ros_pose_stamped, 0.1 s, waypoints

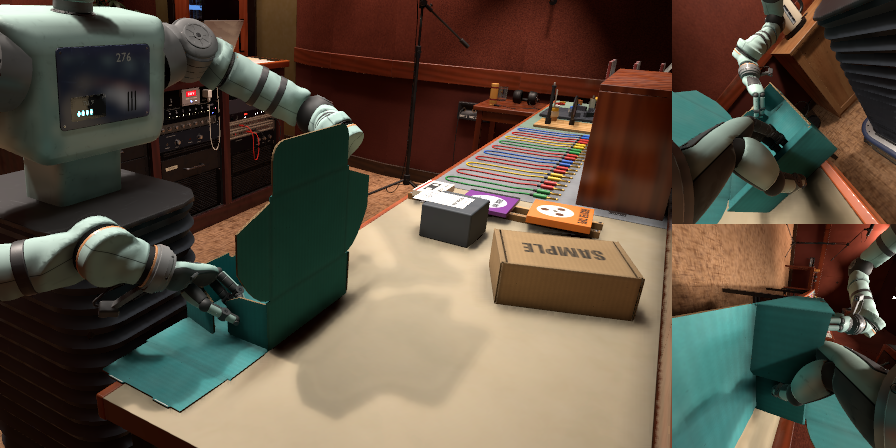R 455 -114 856, 75 12 -65, -9 99 8, 0, tips 10 34 104, 18 45 105, 3 44 106. L 421 102 884, 0 -2 -100, 3 100 -2, 38, tips 12 -15 105, 18 -66 105, 3 -65 105. Base. Camera 910 -662 1278, -44 82 -36, 87 49 4
right_pose: {position: {x: 0.4552, y: -0.1142, z: 0.8560}, orientation: {x: -0.025, y: 0.907, z: 0.053, w: 0.417}}
right_gripper: {position: 0.0000}
right_thumb: {thumb_x: 0.0100, thumb_y: 0.0343, thumb_z: 0.1039}
right_index: {index_x: 0.0182, index_y: 0.0447, index_z: 0.1046}
right_middle: {middle_x: 0.0035, middle_y: 0.0443, middle_z: 0.1060}
left_pose: {position: {x: 0.4206, y: 0.1022, z: 0.8835}, orientation: {x: -0.016, y: -1.000, z: 0.009, w: 0.002}}
left_gripper: {position: 0.0378}
left_thumb: {thumb_x: 0.0123, thumb_y: -0.0149, thumb_z: 0.1046}
left_index: {index_x: 0.0177, index_y: -0.0657, index_z: 0.1053}
left_middle: {middle_x: 0.0034, middle_y: -0.0648, middle_z: 0.1053}
base: {forward: 0.0000, left: 0.0000, turn_left: 0.000}

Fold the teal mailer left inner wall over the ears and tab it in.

right_pose: {position: {x: 0.4551, y: -0.1147, z: 0.8508}, orientation: {x: -0.021, y: 0.905, z: 0.046, w: 0.423}}
right_thumb: {thumb_x: 0.0142, thumb_y: 0.0530, thumb_z: 0.0958}
right_index: {index_x: 0.0169, index_y: 0.0342, index_z: 0.0998}
right_middle: {middle_x: 0.0042, middle_y: 0.0362, middle_z: 0.1011}
left_pose: {position: {x: 0.4225, y: 0.1090, z: 0.9185}, orientation: {x: -0.018, y: -1.000, z: -0.001, w: 0.002}}
left_gripper: {position: 0.0397}
left_thumb: {thumb_x: 0.0124, thumb_y: -0.0137, thumb_z: 0.1046}
left_index: {index_x: 0.0177, index_y: -0.0651, index_z: 0.1049}
left_middle: {middle_x: 0.0034, middle_y: -0.0661, middle_z: 0.1054}
base: {forward: 0.0001, left: 0.0001, turn_left: 0.000}
